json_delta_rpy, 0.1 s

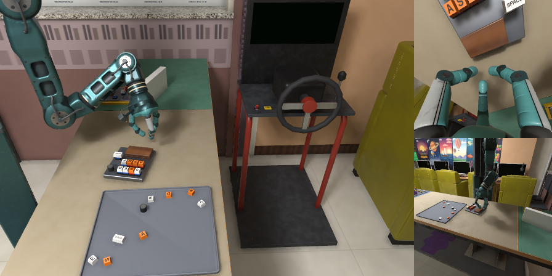R 331 -123 875, 9 0 -100, 17 99 2, 26, tips 0 -21 152, 18 11 153, -18 11 153. Base. Camera -61 -949 1495, 50 64 -58, 79 -62 1

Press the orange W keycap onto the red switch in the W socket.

{"arm": {"position": {"x": -1.4, "y": -26.8, "z": -0.4}, "rotation": {"roll": 0.2, "pitch": 0.5, "yaw": -3.8}}}
